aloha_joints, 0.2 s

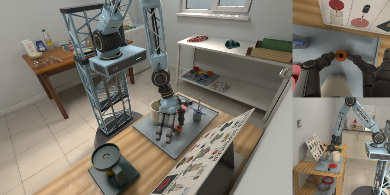R joints 3 39 -5 128 -42 -10 123, 648 -56 832, 36 3 -93, 6 -100 0, 35, tips 0 -31 176, 30 124 157, 0 28 178, -30 124 157. Torso joints 526. Camera 935 -530 1418, -59 55 -59, 72 69 -7
[0.051, 0.675, -0.088, 2.238, -0.741, -0.178, 2.152, 0.23, 0.000, -0.031, 0.176, 0.030, 0.124, 0.157, 0.000, 0.028, 0.178, -0.030, 0.124, 0.157, 0.526]

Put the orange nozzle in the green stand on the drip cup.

[0.024, 0.688, -0.117, 2.237, -0.756, -0.197, 2.176, 0.13, 0.000, -0.027, 0.175, 0.030, 0.121, 0.160, 0.000, 0.021, 0.176, -0.030, 0.121, 0.160, 0.527]
